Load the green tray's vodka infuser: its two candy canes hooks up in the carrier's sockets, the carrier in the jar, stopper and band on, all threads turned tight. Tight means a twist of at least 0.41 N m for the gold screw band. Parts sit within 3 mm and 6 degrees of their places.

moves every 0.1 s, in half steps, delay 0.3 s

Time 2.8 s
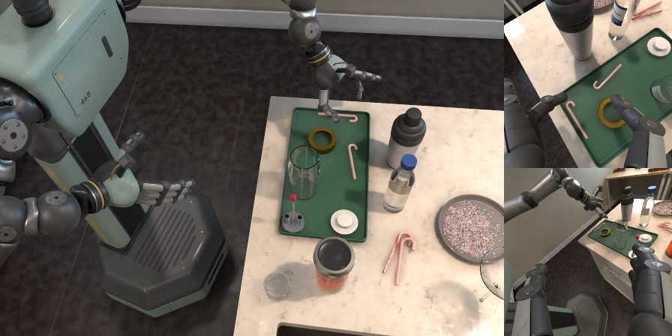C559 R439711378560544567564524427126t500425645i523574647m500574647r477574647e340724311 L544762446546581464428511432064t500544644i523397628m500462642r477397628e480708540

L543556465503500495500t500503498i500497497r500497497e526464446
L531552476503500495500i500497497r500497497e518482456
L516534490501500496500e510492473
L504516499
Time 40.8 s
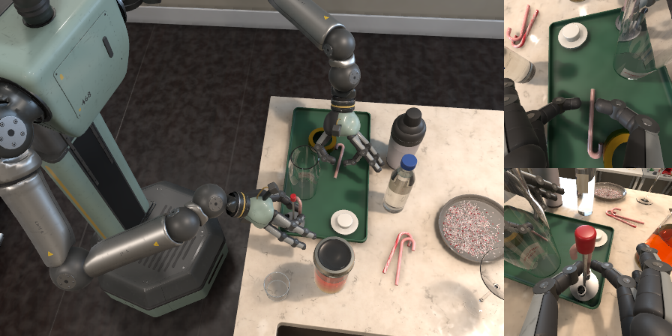C559 R509775380584553511519489402006t500486644i523579645m500511647r477579645e379765344 L537784418495579439406517530018t500519629i523397629m500483630r477398629e489709515

Rt500495501i500517489r500517489
Ri500511492r500511492
Ri500508493r500508493
Ri500506495r500506495
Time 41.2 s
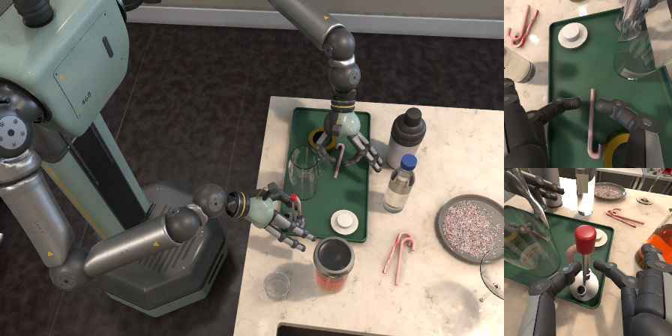C559 R509775380584553511519489402020t500480644i523588640m500517646r477588640e379765344 L537784418495579439406517530018t500519629i523397629m500483630r477397629e489709515

hold
hold
L498500500
L498504500500500502500
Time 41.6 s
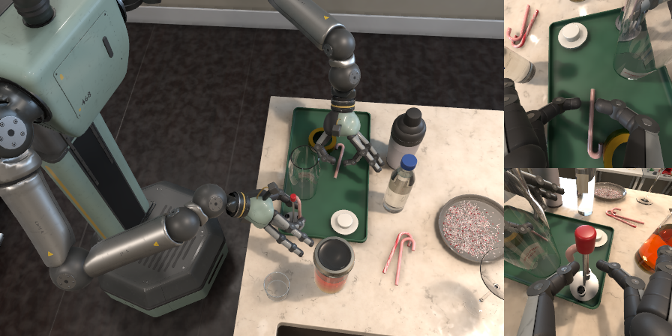C559 R509775380584553511519489402025t500478645i523601630m500521646r477601630e378765344 L537784418495579439406517530018t500519629i523397629m500483630r477397629e489709515

L496508499
R498498500 L496510499500500502500
L498510500500500502500
L498508500501500504500
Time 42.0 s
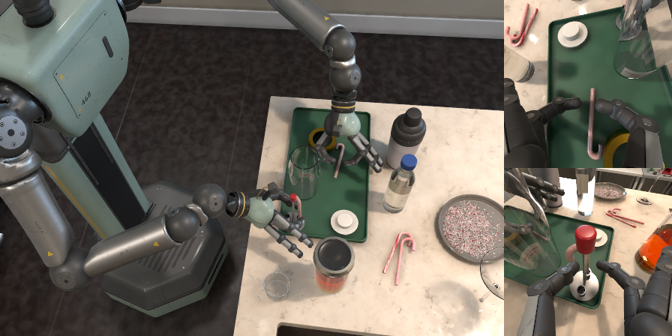C559 R509775380584553511519489402025t500478645i523602629m500521646r477602629e378765344 L537785418494579439406516530018t500519629i523397629m500483630r477397629e489709515

L496508501
L496508501500500502500
L496510501500500502500
L498510500
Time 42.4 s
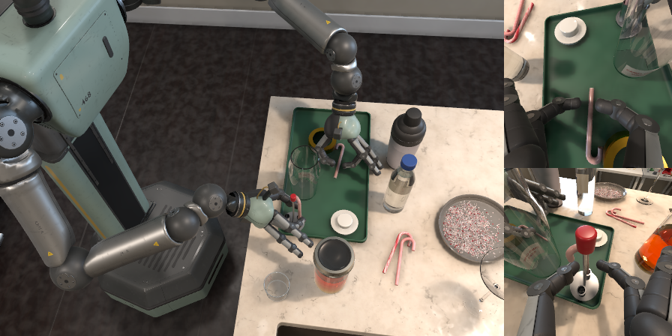C559 R509775380584553510519489402025t500478645i523602629m500521646r477602629e379765344 L537787418492579439406514530018t500519629i523397629m500483630r477397629e490710513

L498510499
L498508500
L496508501
L496510501
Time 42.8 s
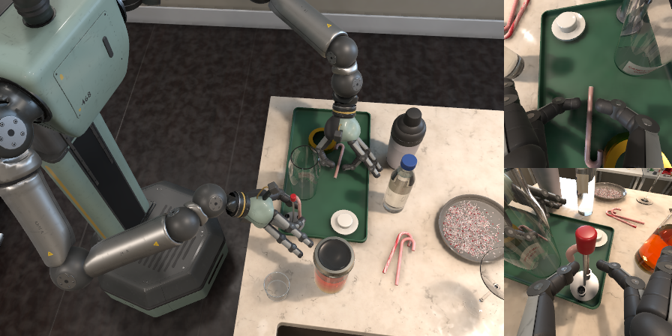C559 R509775380584553511519489402025t500478645i523602629m500521646r477602629e379765344 L537790418491579439406513530018t500519629i523397629m500483630r477397629e490711512

L498510500
L498498500
hold
hold
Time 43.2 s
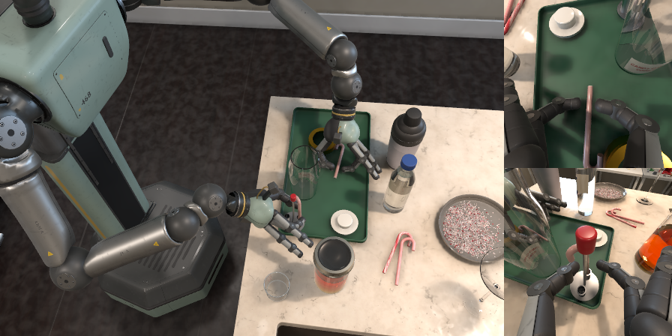C559 R508775380584553511519489402025t500478645i523602629m500521646r477602629e379765344 L537792418491579439406513530018t500519628i523397629m500483630r477397629e489712511

hold
hold
hold
L498498500t500498500m500501500
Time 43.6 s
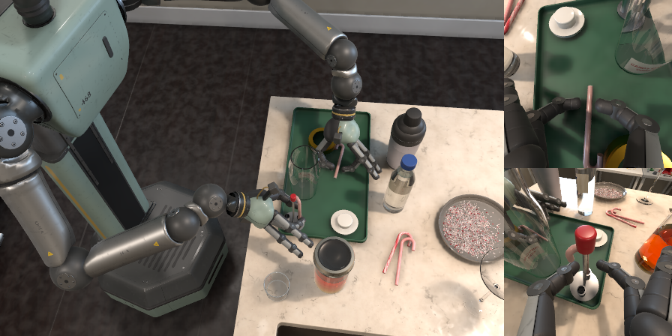C559 R509775380584553511519489402025t500478645i523602629m500521646r477602629e379765344 L537792418491579439405513530018t500519629i523397629m500483630r477397629e489712511

Lt500495500m500505500
hold
Lt500496500m500505500
Lt500497500m500505500
Lt500497500m500505500
Lt500496500m500505500
Lt500496500m500505500
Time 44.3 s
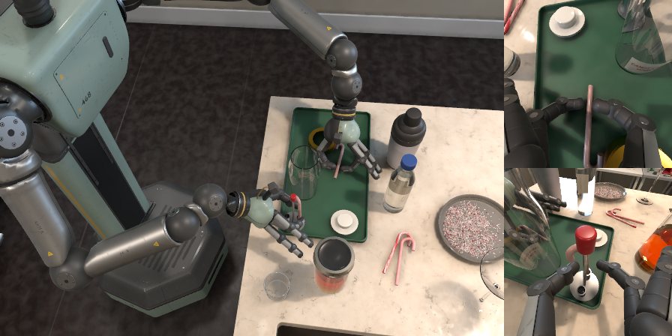C559 R509775380584553511519489402025t500478645i523602629m500521646r477602629e379765344 L537792418491579439405513530008t500514629i523397629m500488630r477397629e489712511

Lt500496500m500504500
L498500500t500499499i500501501m500503498r500501501
Lt500498497i500505504m500506495r500505505
Li500506505r500506505
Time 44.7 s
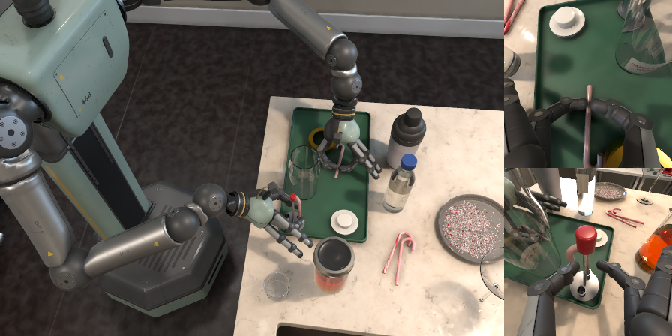C559 R509775380584553511519489402025t500478645i523602629m500521646r477602629e379765344 L537792418491579439405513530002t500512629i523397629m500492631r477397629e489712511

Lt500496497i500506505m500507496r500506505
Lt500496498i500506505r500506505
L496500501i500506505r500506505
Li500507505r500507505
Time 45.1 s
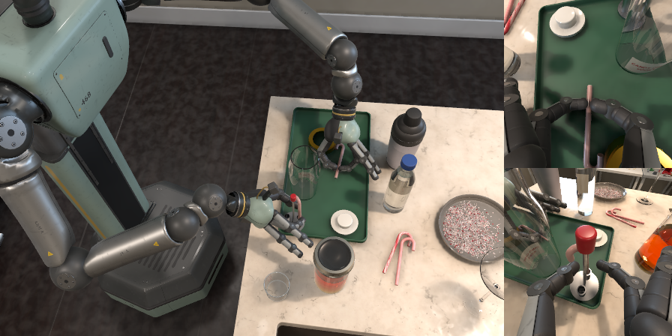C559 R509775380584553511519489402025t500478645i523602629m500521646r477602629e379765344 L537792418491579439406513530002t500512629i523401632m500493631r477401632e489712511

Li500503502r500503502
hold
Li500501501r500503502
Li500503501r500505503
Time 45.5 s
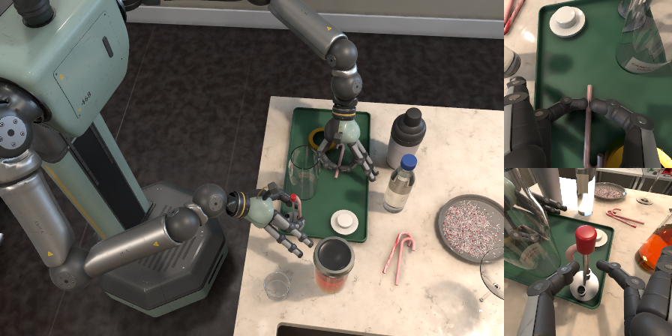C559 R509775380584553511519489402025t500478645i523602629m500521646r477602629e379765344 L537792418491579439406513530002t500512629i523409639m500493631r477407637e489712511

Li500502501
hold
Li500504502r500506504
hold
L496498499
L496494499i500503502r500505503
L496480499
L496464499500504500500
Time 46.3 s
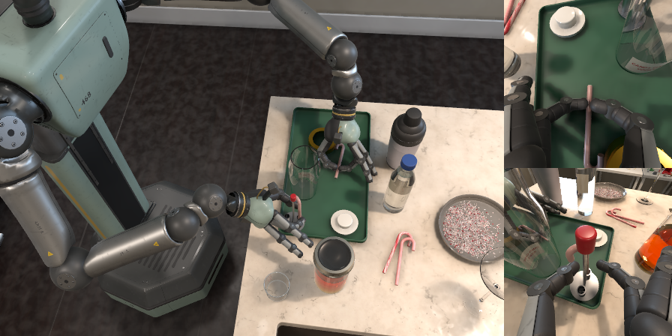C559 R509775380584553511519489402025t500478645i523602629m500521646r477602629e379765344 L537792418492579439406513530002t500512629i523415642m500493631r477409638e489712511

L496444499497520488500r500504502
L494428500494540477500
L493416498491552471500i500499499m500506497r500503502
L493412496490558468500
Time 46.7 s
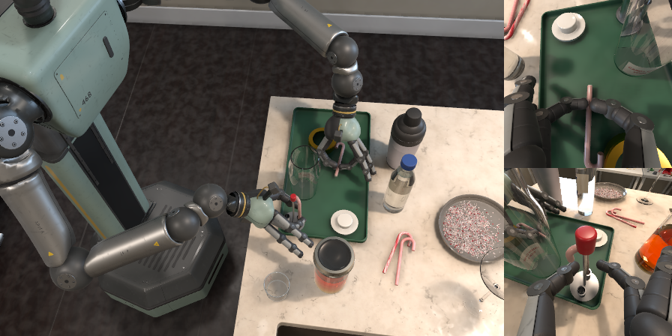C559 R509775380584553511519489402025t500478645i523602629m500521646r477602629e379765344 L537788418491579440406513531002t500512629i523417643m500493631r477413641e490710512

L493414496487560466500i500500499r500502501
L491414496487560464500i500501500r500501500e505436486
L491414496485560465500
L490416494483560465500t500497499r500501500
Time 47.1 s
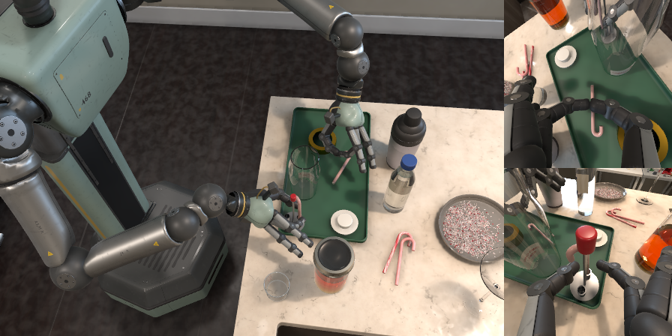C559 R509775380584553510519489402025t500478645i523602629m500521646r477602629e379765344 L536771417485578439427533560000t500510628i523417643m500496629r477416643e491700512

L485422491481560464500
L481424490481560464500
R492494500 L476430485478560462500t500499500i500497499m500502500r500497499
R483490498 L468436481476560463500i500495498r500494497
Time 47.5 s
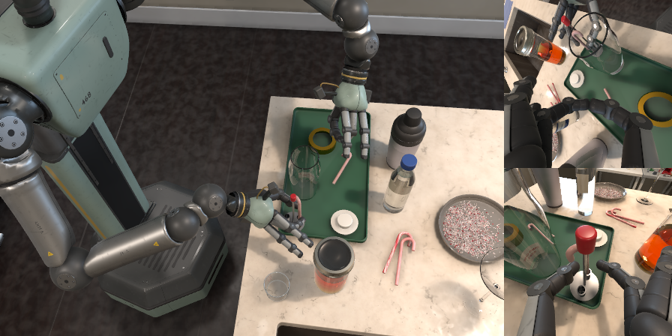C559 R509775380584553510519489402025t500478645i523602629m500521646r477602629e379765344 L534751416477575438478558578000t500510628i523418643m500496629r477418643e491685510

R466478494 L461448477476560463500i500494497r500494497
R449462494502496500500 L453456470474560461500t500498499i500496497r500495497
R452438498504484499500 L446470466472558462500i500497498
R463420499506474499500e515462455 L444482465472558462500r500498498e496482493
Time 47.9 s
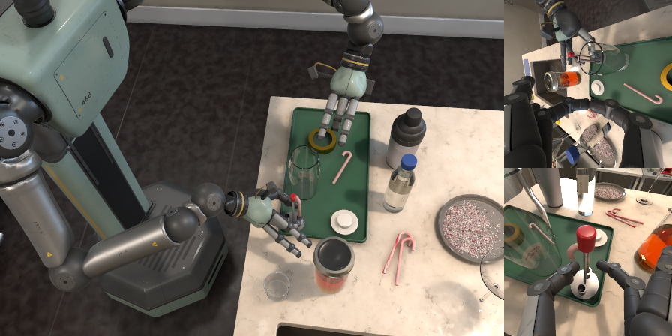C559 R507774380584553511519489402025t500478645i523602629m500521646r477602629e378765344 L530738413470572438524569569000t500510629i523415642m500496630r477415642e490677509

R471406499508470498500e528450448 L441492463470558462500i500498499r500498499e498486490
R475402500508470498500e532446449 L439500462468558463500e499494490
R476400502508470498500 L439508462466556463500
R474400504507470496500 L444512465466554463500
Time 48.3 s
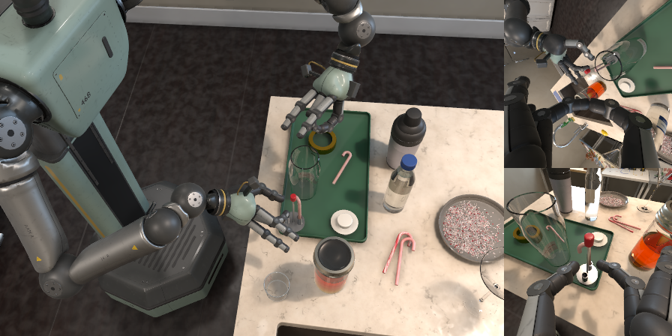C559 R498762379583552520529491405025t500478645i523602629m500521646r477602629e375761338 L519731406463569438568566533000t500510629i523411639m500496630r477411639e489672508

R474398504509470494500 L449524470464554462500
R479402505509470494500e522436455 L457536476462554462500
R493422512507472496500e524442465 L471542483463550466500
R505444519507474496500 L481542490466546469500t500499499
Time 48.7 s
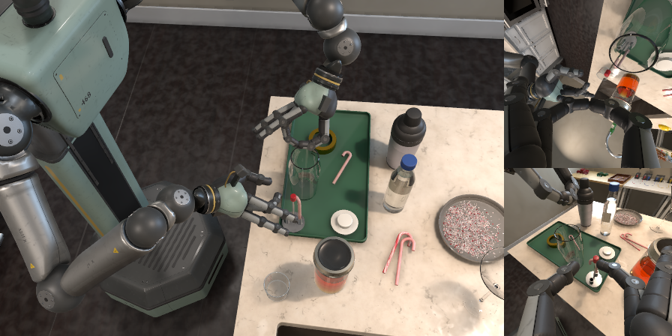C559 R493741380578548540548495413025t500478645i523602629m500521646r477602629e382750328 L507732397456566439588545485000t500510629i523409638m500496630r477409638e489671506

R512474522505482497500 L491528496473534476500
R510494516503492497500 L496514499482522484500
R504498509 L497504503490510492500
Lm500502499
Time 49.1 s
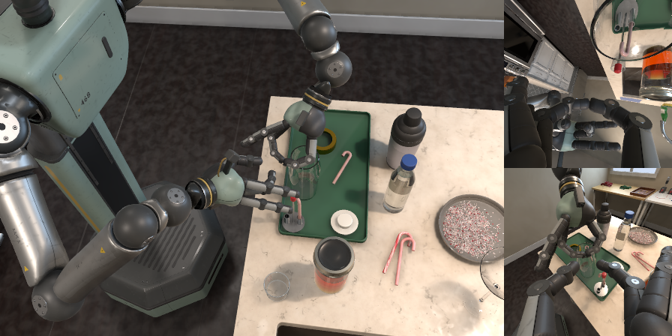C559 R491723383568542560567498426025t500478645i523602629m500521646r477602629e388739322 L500742393448561440580509440000t500510629i523409638m500496630r477409638e490675502

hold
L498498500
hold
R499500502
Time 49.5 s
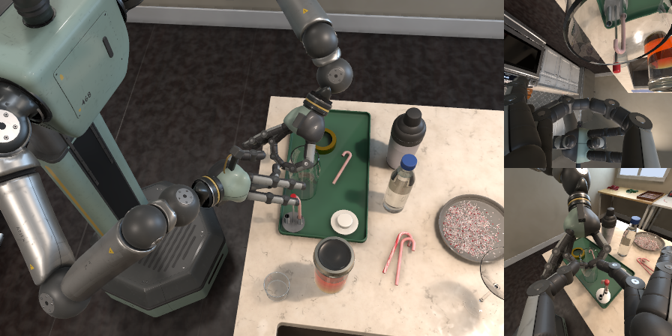C559 R492723385568540562568498427025t500478645i523602629m500521646r477602629e389740323 L499743393447560440575501434000t500510629i523409638m500496630r477409638e490675502

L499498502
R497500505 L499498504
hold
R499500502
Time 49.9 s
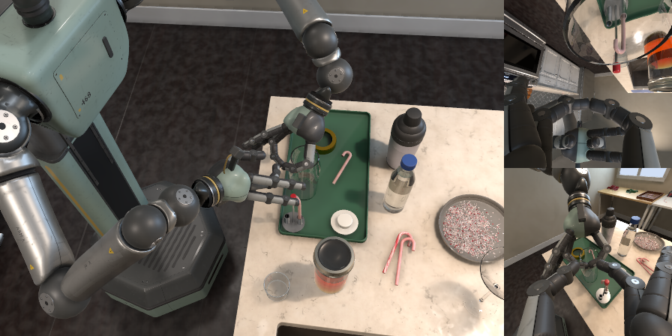C559 R492724385568540562568498427025t500478645i523602629m500521646r477602629e389740323 L499743392447560440576501435000t500510629i523409638m500496630r477409638e490675502

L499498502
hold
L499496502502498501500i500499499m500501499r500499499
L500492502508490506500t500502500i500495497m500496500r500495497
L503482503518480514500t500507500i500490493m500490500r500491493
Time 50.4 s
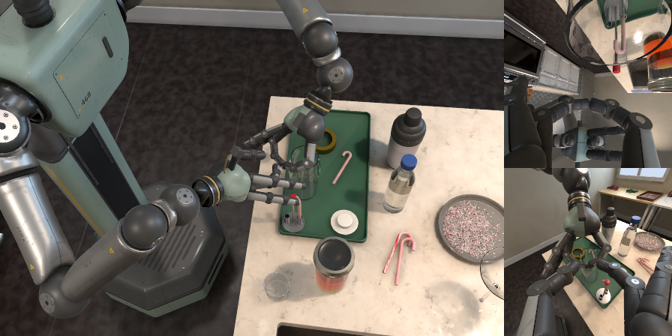C559 R492724385568540562568498427025t500478645i523602629m500521646r477602629e389740323 L500743393447560440576501435000t500510629i523409638m500496630r477409638e490675502

L506466509529466524500t500508501i500490492m500488501r500490492
L516452515536456530500t500506500
L530454521541450533500t500504500m500495500
L544462528541446533500i500496497
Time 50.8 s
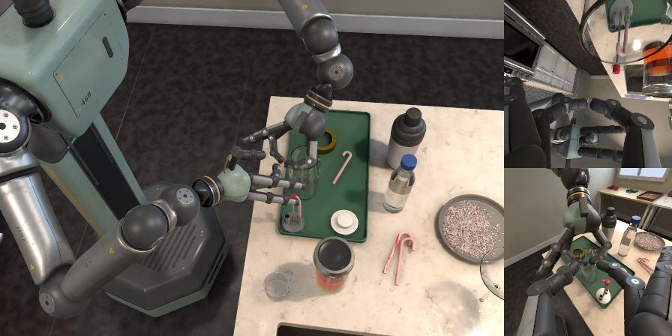C559 R492724385568540562568498427025t500478645i523602629m500521646r477602629e389740323 L501740393449562440582513444006t500514629i523402633m500490630r477403634e490674503

L552474534539446533500t500501500r500499499
L559484539537446534500i500498498
L560494541535444534500
L559500539535442534500
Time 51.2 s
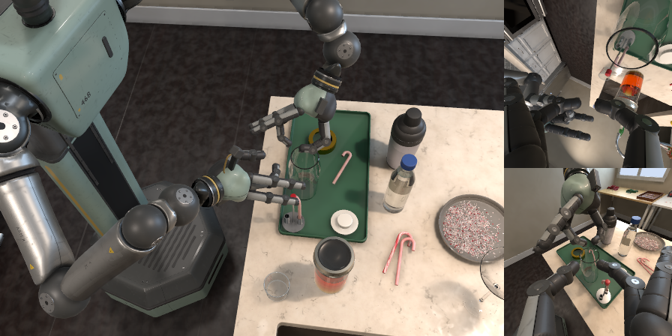C559 R492724385568540562568498427025t500478645i523602629m500521646r477602629e389740323 L511731399457569441587549494018t500518629i523398630m500483630r477398630e489670504

L557510537535442532500
L554522534533440533500
L547538531531438531500
L539550525531438531500
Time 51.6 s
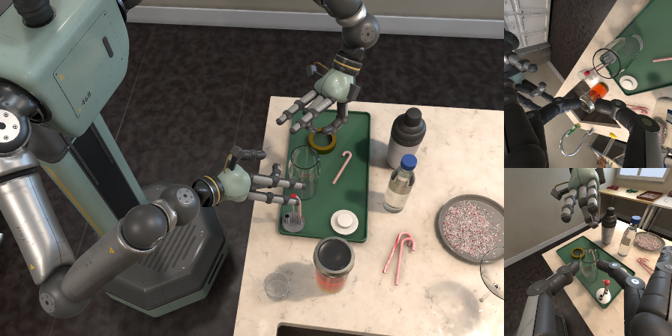C559 R492724385568540562568498427025t500478645i523602629m500521646r477602629e389740323 L524731408464574443563564543018t500519629i523397629m500483630r477398629e489669501

L530560521528438530500e507532486
L520566515526438529500
L514574513526436529500
L508578508523438527500
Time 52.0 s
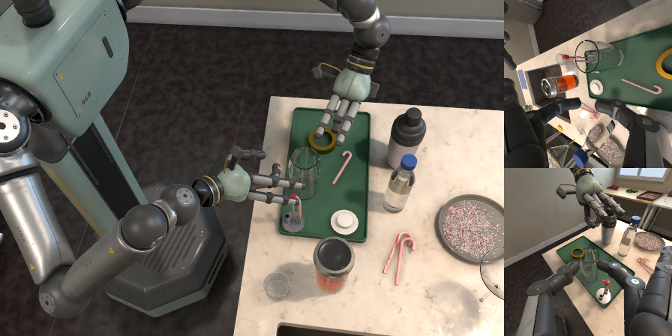C559 R492724385568540561568498427025t500478645i523602629m500521646r477602629e389740323 L534742413471579446518560578018t500519629i523397629m500483630r477398629e491675499

L505582505521438528500
L505582505519438526500
L503586505517436527500
L503584503515438525500
